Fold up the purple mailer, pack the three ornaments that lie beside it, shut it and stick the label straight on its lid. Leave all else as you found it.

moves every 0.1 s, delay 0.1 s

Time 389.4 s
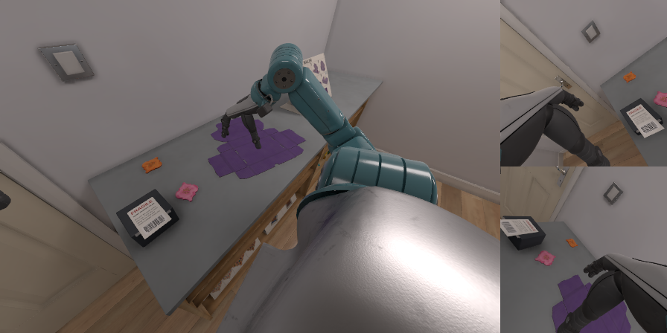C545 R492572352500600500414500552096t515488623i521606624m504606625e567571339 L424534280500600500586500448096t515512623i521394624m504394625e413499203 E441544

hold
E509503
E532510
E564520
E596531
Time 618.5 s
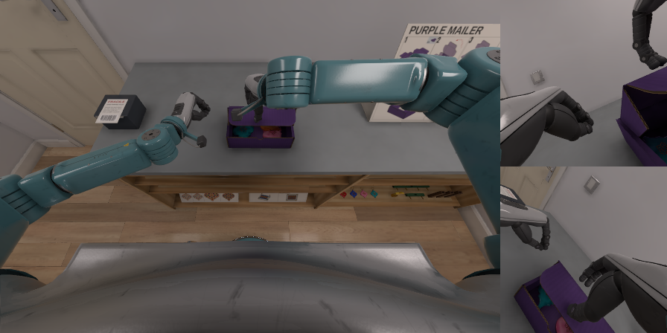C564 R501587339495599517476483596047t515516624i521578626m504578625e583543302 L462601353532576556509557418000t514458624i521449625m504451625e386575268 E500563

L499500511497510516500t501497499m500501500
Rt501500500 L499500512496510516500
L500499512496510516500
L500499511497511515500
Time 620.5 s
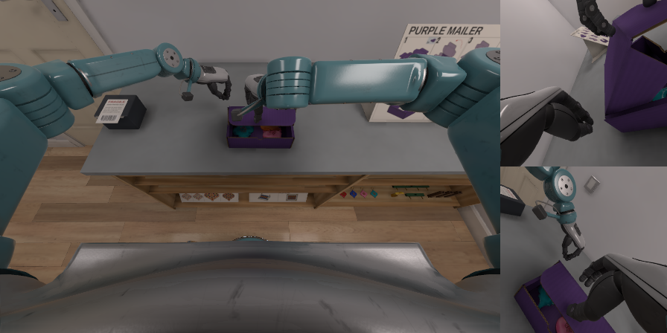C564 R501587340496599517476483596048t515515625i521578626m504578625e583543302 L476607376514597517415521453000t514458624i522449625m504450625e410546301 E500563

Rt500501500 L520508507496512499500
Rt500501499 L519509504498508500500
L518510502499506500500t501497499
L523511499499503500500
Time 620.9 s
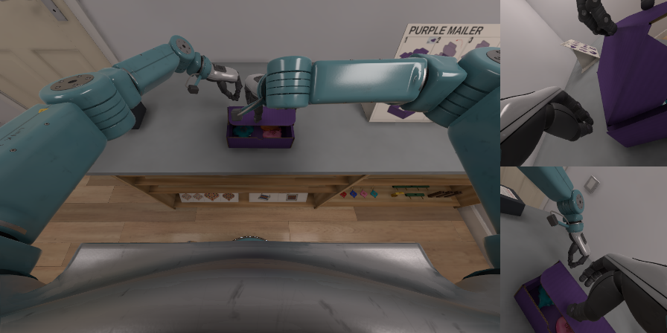C564 R501587340496599517476483596047t515516624i521578626m504578625e583543302 L485611379520598507407521470000t514458624i522449625m504450625e432552305 E500563

L526514495
L524513494
L519511493
L512506492
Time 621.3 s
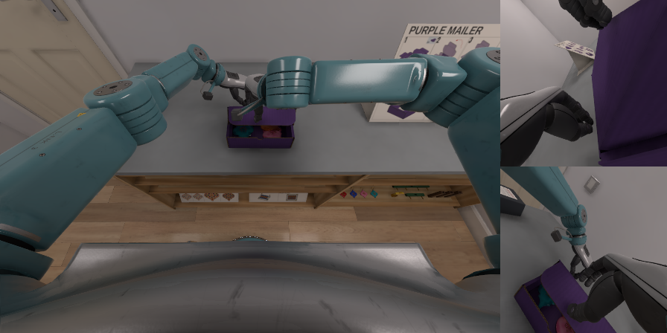C564 R501587340495599517476483596047t515516624i521578626m504578625e583543302 L495616377520598506407520471000t514458624i522449625m504450625e446555304 E500563

L503502491
Rt500500501 L499500493
hold
hold
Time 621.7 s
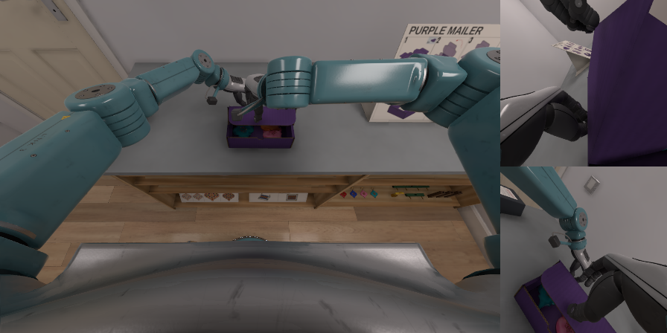C564 R501587340495599517476483596047t515516624i521578626m504578625e583543302 L497617373519598506407520471000t514458624i522449625m504450625e437556304 E500563

hold
Rt500499500
R501502500505500501500 L501500500
R503505499512500502500 L503500501
R505508498517501504500e509513495 L504500501500501500500
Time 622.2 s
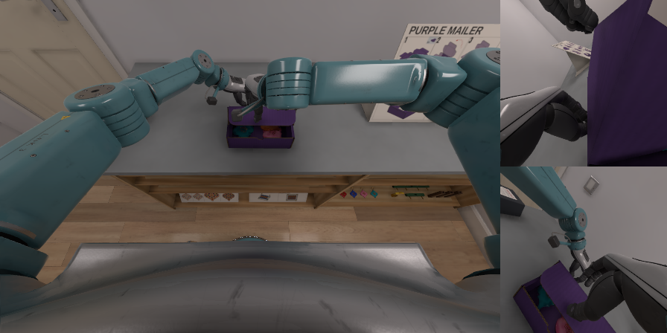C564 R501587340495598517476482595047t515516625i521578626m504578625e584543302 L497617373519598506407520471000t514458624i522449625m504450625e437556304 E500563

R505510497518501505500 L505500502
R504512498518500505500 L504500502
R503515498517500504500t499500499
R501516499513500503500
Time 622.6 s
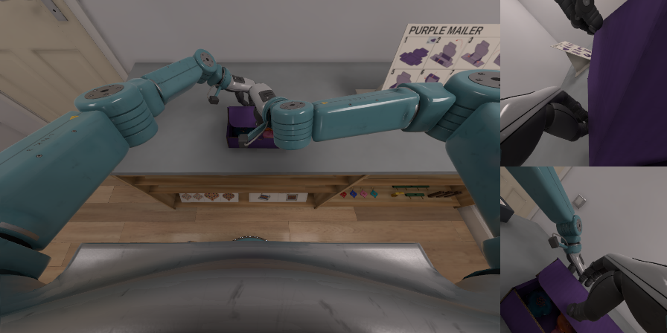C564 R503591340489590542479456587047t516516625i521578626m504578625e587550300 L499617374520598506406520472000t514458624i522449625m504450625e441556304 E500563

R500516502508500502500
R500515505
R500513507500500500500e499503500
R500513508498500499500e499499501
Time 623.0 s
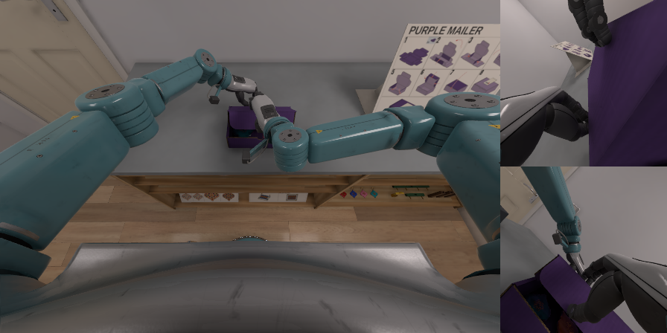C564 R503596341487583553480445581048t515515624i521578626m504578625e587557298 L499617374520598506406520472000t514458624i522449625m504450625e441556304 E500563

R500512510496500499500t499501501
R500512507496500499500i500499500
R500513501
R500515498495500499500t500502500 Lt502486495i499509496m501504497
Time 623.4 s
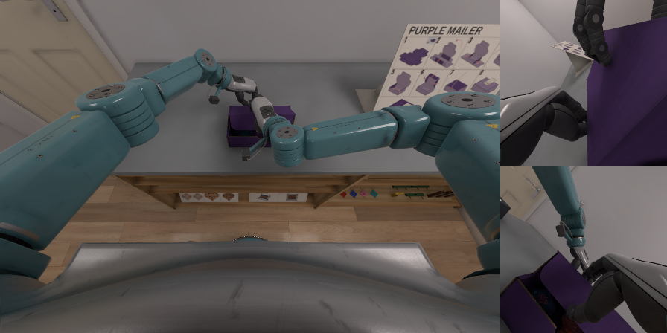C564 R503601343488586549480449584049t515514624i521578626m504578625e586557298 L499617374520598506406520471000t514458624i522449625m504450625e442556304 E500563

R499514497490500498500t500503500 Lt504476489i498516493m501508495
R499512499485500496500t500503500 Lt505470485i497520490m501509494
R499510500482500495500t500509499i500495500m500497500e494486507 Lt506472486m501509495
R499506501485500496500 Lt507472486
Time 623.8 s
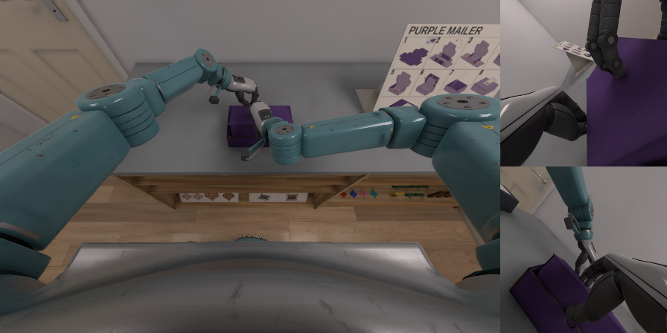C563 R503606342491592538478460589051t515513625i521578625m504579625e585557299 L499617374520598506406520472000t512456623i518450625m504451625e442556304 E500563

R499502500492500498500
Rt500507499i500496499m500497499
hold
R500502500499499500500m500496499
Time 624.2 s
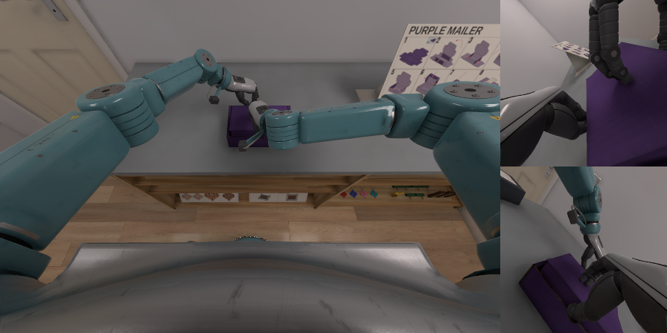C564 R503607341494596526478473594046t515516624i521577625m504578625e584553300 L499617374520598506406520472000t513454623i521450625m505450625e442556304 E500563

Rt500505500i500497500m500497500 Lt505477488i499517492m500509495
Rt500503500i500498500m500498500 Lt504485493i500512495m500506497
R500502499 Lt505477488i499517492m500508496
R500504498496500499500t500499500i500502500m500502500
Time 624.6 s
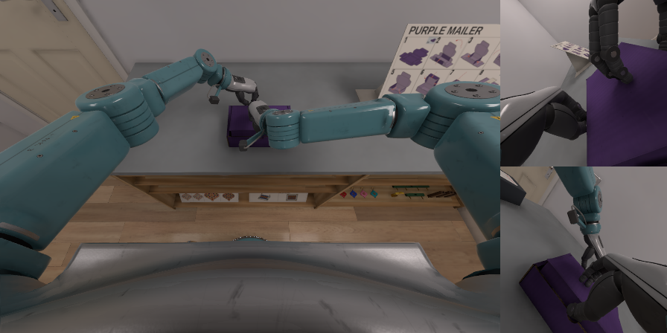C564 R503607341493596526477473594046t515516625i521576625m504577625e584553300 L499617374520598506406520471000t514453622i523451625m503450625e442556304 E500563

R501506496494500498500t500492500i500509501m500509501
R501508495t500487500i500513500m500513500 Lt506478489i498516492m503509495
R501509495i500512500m500512500
R501509495501500500500m501509500 Lt506480490i499514492m502509495
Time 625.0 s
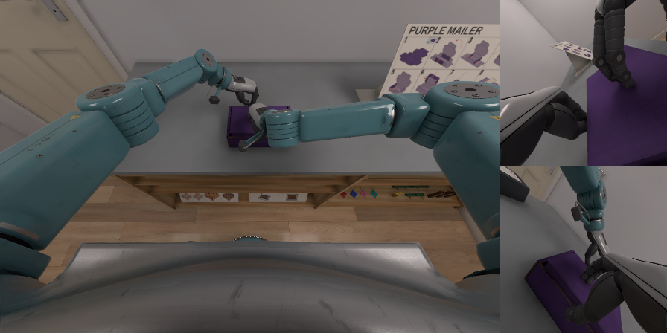C564 R503609339495598521477478595065t515507625i521587626m504586625e584553300 L499617374520598506406520472000t512452622i520453624m504449625e442556304 E500563

R501509495502500501500i500502500m501506501 Lt506477488i498516491m500511494
R501510496503500501500 Li498517492
R501509496504500501500 L498500501t505480490i499514494m501510495
R500499497 L491496505t503490495i499508497m500506497
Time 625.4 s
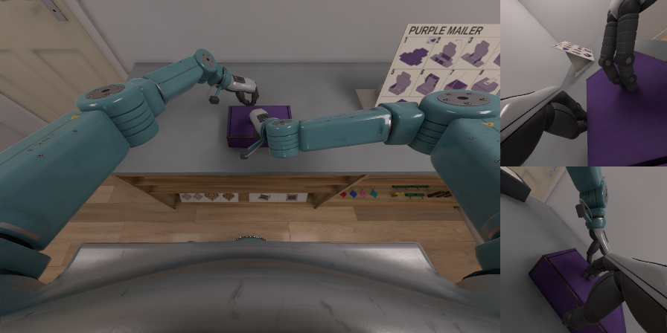C564 R504612338494597525477474594075t515503625i521591626m504594625e584556299 L499617374520598506406520472000t513451622i521453624m504449626e441556304 E500563

R501489499m500499500e503492502 L481489508t502499499i501501500m499503499
R506480502501498501500m500497500e510485501 L472478506t502505501i502497501m499500500
R514479503502497501500m500497500 L467470500500499499500t501505500i501496501
R526481507502495501500 L465468494502497497500e437483495
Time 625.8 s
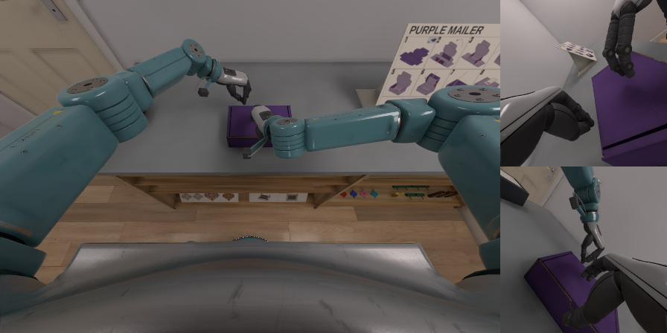C564 R506607338493596528476471593074t515503624i521591626m505593625e586554299 L490610376520598506406521471000t512454622i522452625m503449626e437554304 E500563

R537483510503494501500 L466471488503494495500t501502500i501499501
R543485511504493502500 L469477482503490493500
R544485512505492502500 L474483477504488491500
R545484513505492502500e543482467 L477486475505487489500m500501500
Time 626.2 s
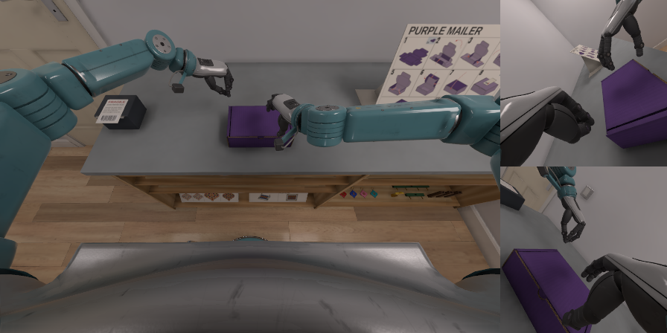C564 R521600342488594531468466589074t515503624i521591626m505592626e602548291 L477599371526596513412529462000t513455621i523450626m503448626e409548300 E500563

R546484513504492502500 L478487474505486489500
R546484512504492502500 L478487474505486489500
R545484512504492502500 L479487475505487489500
R530489508503494501500 L486491483504491492500
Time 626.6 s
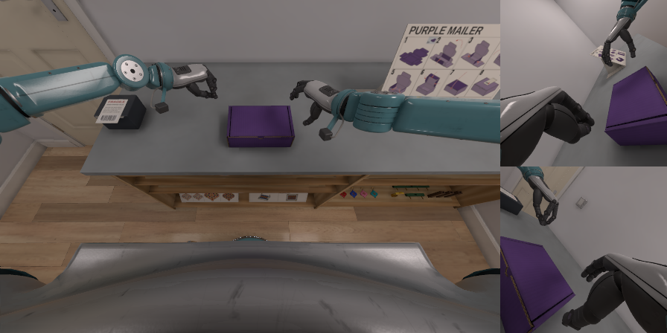C564 R540593347481591536459460582074t515503624i521591626m505592626e619541277 L467593361536589527427545448000t513456622i523451625m503449626e388545287 E500563

R513495504 L495496492m501501499
hold
R500501501 L501501500
hold
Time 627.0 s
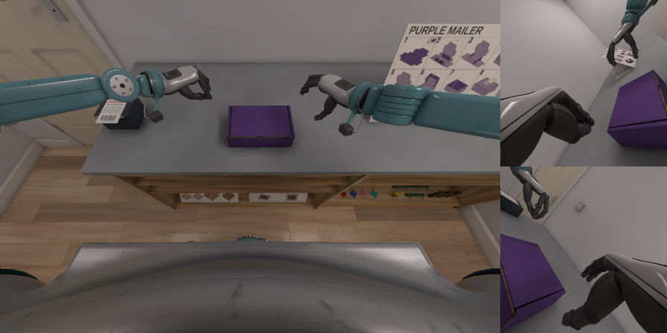C564 R545591349479591537456458579074t515503624i521591626m505592626e623538271 L465591358539587532433550445000t513456622i523451625m503449626e382541281 E500563

hold
Rt500501500i500499500m500499500 L484503495502500497500e489519483
Rt500505500i500496500m500495500 L466506489504499494500t500504501i501496501m500498500
Ri500496500 L455507485505498493500t500513502i501487503m499488502
Rt500504500i500496500m500495500 L454507485506498493500t500520502i501481502m499484501
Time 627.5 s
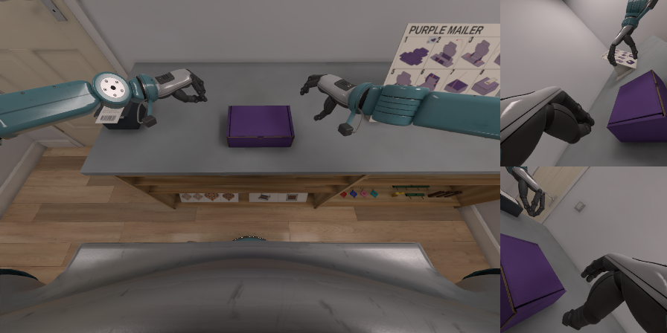C564 R545591349480591537456458579071t515504624i521589626m505590626e623538271 L459592356542584534435554446000t513456622i523451625m504449626e378548274 E500563

Rt500504500i500496500m500495500 L454507485506499493500t501518501m500488500
Rt500504500i500496500m499495500 L452508485506498492500t501511500i499492498m501490498
Rt500504500i500495500m499495500 L450508484506496492500t501504500i498494498m501495499
Rt500504500i500495500m500495500 L451508484506494492500e498521459
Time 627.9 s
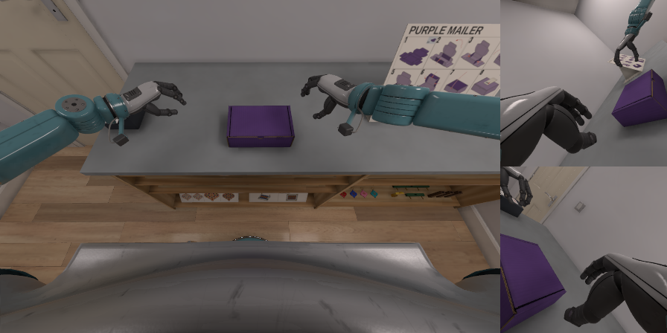C564 R545591349480591537456458579060t516509624i521584626m504584626e623538271 L439595350549576542443565450028t513476624i524433627m503433626e372562256 E500563

Rt500504500i500495500m500495500 L454507484506491492500e503525459
Rt500504500i500495500m500494500 L458508485506487492500i499499500e508528459
Rt500504500i500495500m500494500 L461508486505485493500t501499501e513528460
Rt499504500i500495500m500494500 L464507487505484494500e519530463
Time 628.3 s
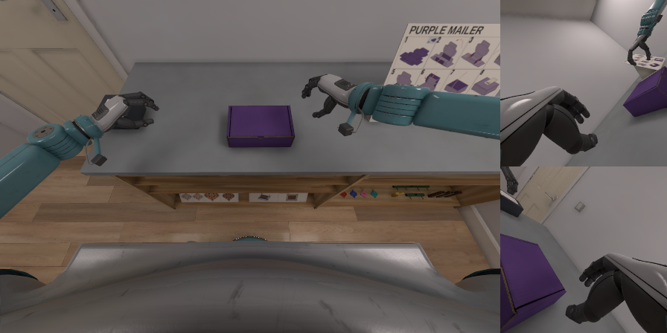C564 R545591349480591537456458579050t516513624i521579626m504578626e623538271 L422597344552568552455574450032t514477624i522430626m504430626e373571238 E500563

Rt499504500i500494500m500494500 L467507488504483494500e523531466
Rt500504500i500494500m500494500 L468507488504483494500e527531469
Rt500504500i500494500m500494500 L468506488504483494500e531530474
Rt500505500i500494500m500494500 L467506488504483494500e534529478
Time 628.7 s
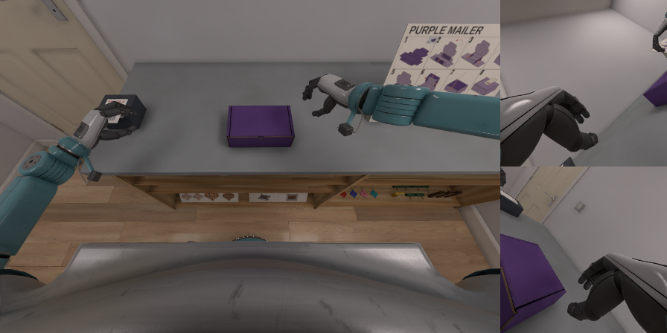C564 R545591349480591537456458579037t515518625i521571626m504570626e623538271 L405599339542558570476581447031t515476625i521430626m504430626e382583224 E500563

Rt500505500i500494500m500494500 L468507488504483494500e535527483
Rt500505500i500494500m500494500 L468507488504483494500e533523487
Rt500505500i500494500m500494500 L475504491504487495500e524515492
Rt500505500i500494500m500494500 L488502495
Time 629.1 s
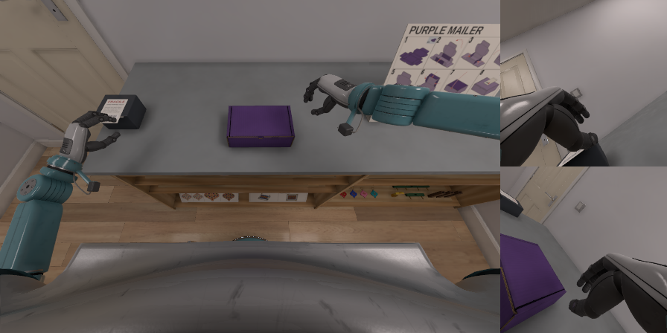C564 R545591349480591537456458579024t515524625i521564626m504562626e623538271 L391602334528550582496586448031t515476625i521430626m504430626e395594216 E500563

Rt500506500i500494500m500494500
Rt500506500i500494500m500494500
Rt500506500i500494500m500494500
Rt500506500i500494500
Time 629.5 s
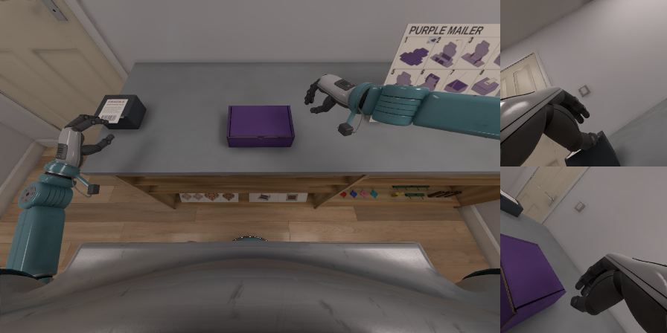C564 R545591349480591537456458579011t515530625i521557626m504555626e623538271 L387602333525548584501587450031t515476625i521430626m504430626e398596215 E500563

Rt500506499m500497499
Rt500506500i500497499 B500504500
Rt500505500 B500516499
Rt500504500 B500529499
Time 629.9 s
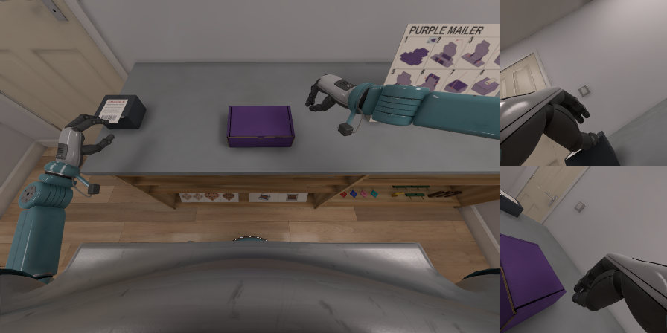C564 R545591349480591537456458579000t515537624i521552626m504551625e622538271 L388602333525548584500587450031t515476625i521430626m504430626e398596215 E500563

Rt500503499i500498499m500499500 L497502500 B499533499
Rt501512495i499491496m500496498 B499524500
Rt502522490i498484493m501493496
Rt502519492i498487494m501495497
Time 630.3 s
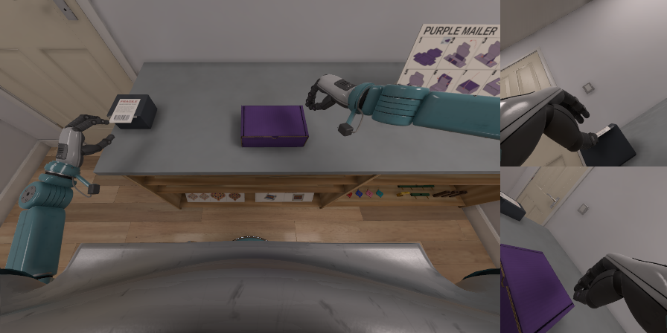C564 R546591349480591537456458579000t515541624i521550625m504549625e624539271 L388603333525548584501587450031t515476625i521430626m504430626e399596215 E500563

Rt501509497i498493497m500498499
Rt501500500i499499500m499501501
Rt501499500i502498500m499501501
hold
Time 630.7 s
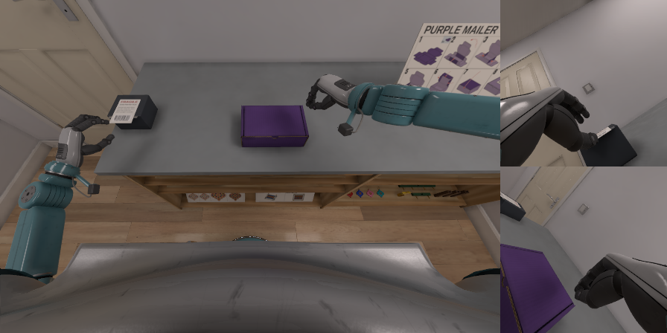C564 R545591349480591537456458579000t514542623i520551625m504548624e623538271 L388602333525548584500587450031t515476625i521430626m504430626e398596215 E500563

Ri500498499
hold
Rm501500500
hold
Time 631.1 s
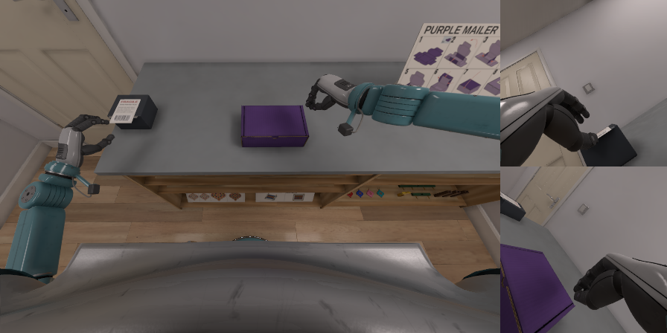C564 R545591349480591537456458579000t514540624i522550625m504549625e623538271 L388602333525548584500587450031t515476625i521430626m504430626e398596215 E500563

hold
Rt501502499 L499507501
L498515502
L499514502500501500500
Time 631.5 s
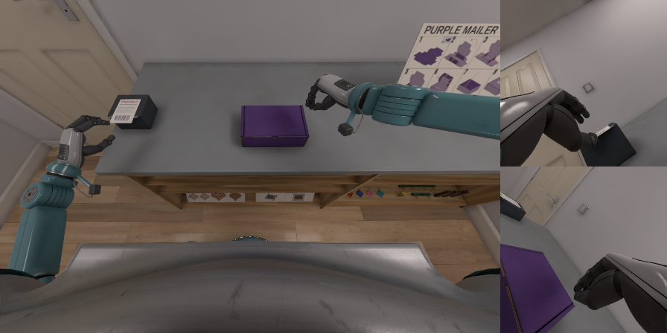C564 R545591349480591537456458579000t515541623i522551625m505549625e623539271 L387604333525548584500587450031t515476625i521430626m504430626e399596216 E500563

hold
hold
Ri499498499
hold
L500501505
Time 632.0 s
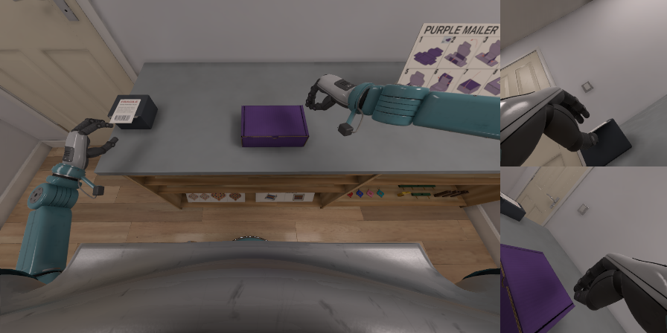C564 R545591349480591537456458579000t515541623i522550625m505549625e623538271 L387607334526548584500587450031t515476625i521430626m504430626e400598218 E500563

L500504516
L500506524500499500500
L500506526
L500504523
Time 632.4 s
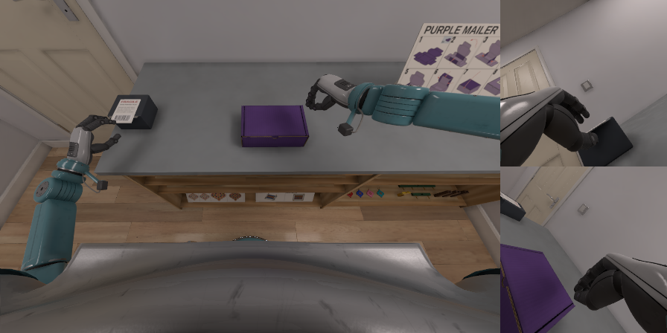C564 R545591349480591537456458579000t515540623i521550625m505549625e623538271 L387608339525548584500587450031t515476625i521430626m504430626e400599223 E500563

L500502519e496499518
L499501516
L499501515
L500501512
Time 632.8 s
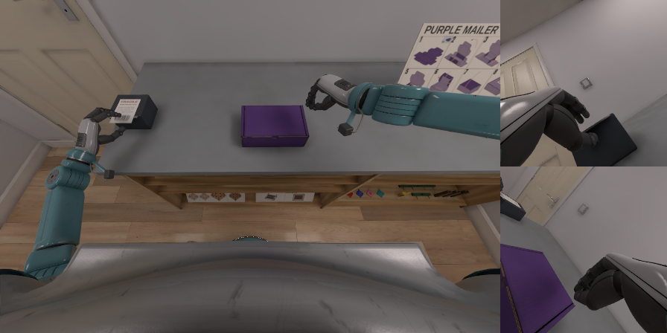C564 R545591349480591537456458579000t515540623i521550625m505549625e623538271 L387609348525548584500587450031t515476625i521430626m504430626e400599231 E500563

L500501507
hold
hold
Rt501503500i500497499
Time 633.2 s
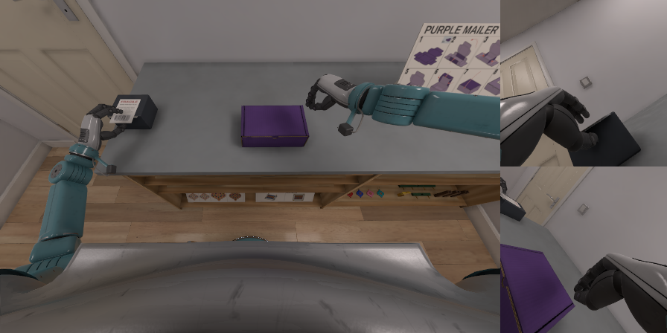C564 R545591349480591537456458579000t515540623i521550625m505549625e623538271 L387609351525548584500587450031t515476625i521430626m504430626e400599235 E500563

hold
Lt500495500i500506500m500505500
Ri500498499 Lt500494500m500506500
Lt500494500i500507500m500506500
Lt500495500i500507500m500506500
Lt500495500i500507500m500506500
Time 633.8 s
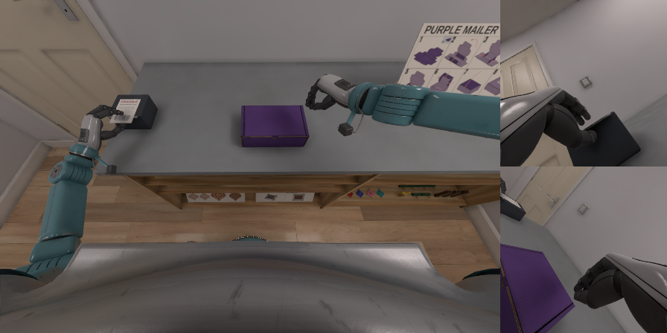C564 R545591349480591537456458579000t515541624i522551625m505549625e623538271 L387610351525548584500587450020t515471625i521436626m504436626e400599235 E500563

Lt500495500i500507500m500506500
Lt500495500i500507500m500506500
Lt500495499i500507499m500506499
Lt500495499i500506499m500506499
